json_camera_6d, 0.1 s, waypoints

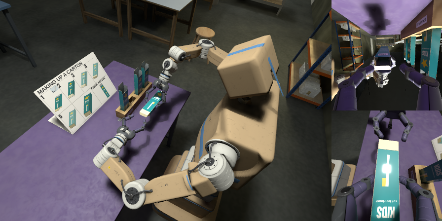R -77 -40 1067, -43 88 21, -88 -47 13, 46, tips 0 -31 146, 0 32 147. L -149 45 990, 41 -58 70, -90 -39 21, 55, tips 0 36 146, 0 -35 146. Base. Camera 961, 10 -63 -77
{"right": {"position": [-0.077, -0.040, 1.067], "rotation": [-0.212, 0.131, -0.968, -0.876, -0.465, 0.129], "gripper": 0.046, "thumb": [0.000, -0.031, 0.146], "index": [0.000, 0.032, 0.147]}, "left": {"position": [-0.149, 0.045, 0.990], "rotation": [-0.157, 0.715, 0.681, -0.896, -0.393, 0.205], "gripper": 0.055, "thumb": [0.000, 0.036, 0.146], "index": [0.000, -0.035, 0.146]}, "base": [0.000, 0.000, 0.000]}

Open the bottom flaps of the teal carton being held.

{"right": {"position": [-0.099, -0.014, 1.067], "rotation": [-0.211, 0.137, -0.968, -0.876, -0.465, 0.126], "gripper": 0.032, "thumb": [0.000, -0.022, 0.144], "index": [0.000, 0.018, 0.143]}, "left": {"position": [-0.167, 0.068, 0.984], "rotation": [-0.175, 0.774, 0.609, -0.895, -0.382, 0.228], "gripper": 0.055, "thumb": [0.000, 0.036, 0.146], "index": [0.000, -0.035, 0.146]}, "base": [0.000, 0.000, -0.001]}
